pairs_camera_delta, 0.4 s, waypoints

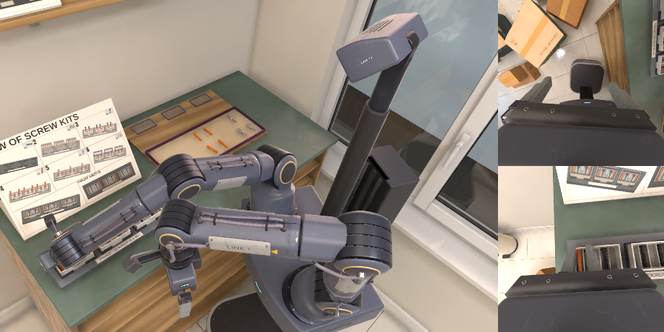R -540 247 1159, -52 22 83, 70 -44 56, 17. L -152 255 873, -13 69 71, -34 -70 62, 110. Base. Camera 1135, 13 -69 -71

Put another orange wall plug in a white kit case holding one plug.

R: position x=+91 y=-92 z=+86 rotation rx=-5.3 ry=+3.6 rz=-4.2 | L: position x=+0 y=+0 z=+0 rotation rx=+0.0 ry=+0.0 rz=+0.0 | base forward=+0 left=+0 turn_left=+0.0
